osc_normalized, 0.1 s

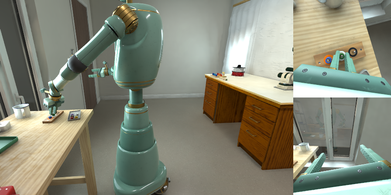R 412 -333 1030, 100 3 -7, 5 -96 27, 110. L 553 106 839, 38 -20 -90, -44 -90 1, 17. Base. Camera -53 1054 1246, -2 -95 -31, -100 2 0

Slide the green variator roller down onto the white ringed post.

[0.000, 0.000, 0.000, 0.000, 0.000, 0.000, -1.00, 0.000, 0.000, 0.000, 0.000, 0.000, 0.000, 0.46, 0.000, 0.000, 0.000]
